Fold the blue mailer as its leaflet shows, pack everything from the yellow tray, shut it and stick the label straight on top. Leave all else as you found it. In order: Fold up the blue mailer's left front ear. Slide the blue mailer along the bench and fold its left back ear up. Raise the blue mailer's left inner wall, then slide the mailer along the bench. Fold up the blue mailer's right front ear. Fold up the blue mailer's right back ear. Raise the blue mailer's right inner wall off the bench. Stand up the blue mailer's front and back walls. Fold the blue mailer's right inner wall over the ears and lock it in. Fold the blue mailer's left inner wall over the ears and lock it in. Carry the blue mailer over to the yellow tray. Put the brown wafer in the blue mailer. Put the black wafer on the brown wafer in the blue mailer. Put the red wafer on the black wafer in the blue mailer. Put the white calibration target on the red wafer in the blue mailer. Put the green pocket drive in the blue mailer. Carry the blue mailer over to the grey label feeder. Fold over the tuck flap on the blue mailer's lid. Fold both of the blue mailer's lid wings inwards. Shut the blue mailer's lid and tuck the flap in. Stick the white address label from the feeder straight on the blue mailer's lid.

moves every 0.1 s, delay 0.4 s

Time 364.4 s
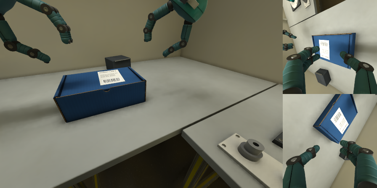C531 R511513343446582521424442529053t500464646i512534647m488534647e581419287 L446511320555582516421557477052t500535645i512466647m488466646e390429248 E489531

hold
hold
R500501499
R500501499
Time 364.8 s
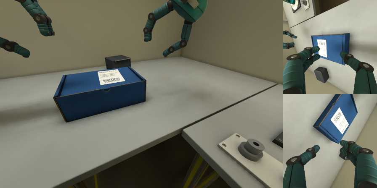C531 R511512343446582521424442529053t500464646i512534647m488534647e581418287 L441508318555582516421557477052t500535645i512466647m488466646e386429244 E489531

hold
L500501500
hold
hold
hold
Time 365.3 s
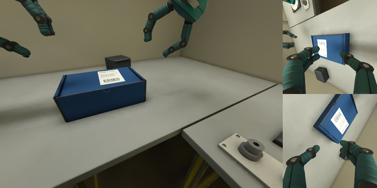C531 R511513343446582521424442529053t500464646i512534647m488534647e581418287 L441508318555582516421557477052t500535645i512466647m488466646e386429244 E489531

hold
hold
hold
hold
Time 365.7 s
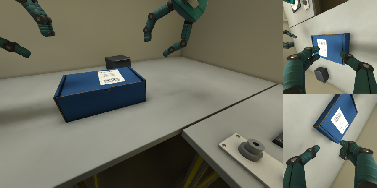C531 R511512343446582521424442529053t500464646i512534647m488534647e581418287 L441508318555582516421557477052t500535645i512466647m488466646e386429244 E489531

hold
hold
hold
hold
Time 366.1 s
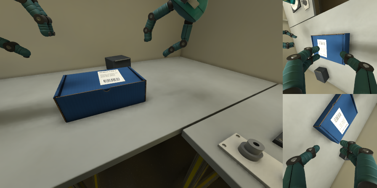C531 R511512343446582521424442529053t500464646i512534647m488534647e581418287 L441508318555582516421557477052t500535645i512466647m488466646e386429244 E489531

done
